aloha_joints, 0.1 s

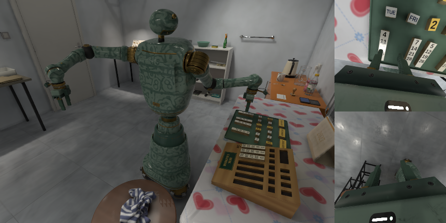R joints 110 58 -116 82 -107 89 -130, 531 -413 924, 0 1 -100, -81 -58 0, 55. L joints -42 -7 110 91 96 -127 33, -281 499 825, 1 1 -100, 100 8 1, 41. Torso joints 301. Base. Camera 899 615 1369, -72 -50 -48, -57 82 -1
[-0.740, -0.118, 1.923, 1.586, 1.682, -2.223, 0.573, 0.37, 1.925, 1.008, -2.032, 1.438, -1.870, 1.545, -2.265, 0.50, 0.301, 0.000, 0.000, 0.000]

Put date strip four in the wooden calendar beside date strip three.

[-0.727, -0.098, 1.956, 1.479, 1.600, -2.170, 0.444, 0.37, 1.921, 1.005, -2.032, 1.435, -1.869, 1.542, -2.264, 0.50, 0.302, 0.000, 0.000, 0.000]
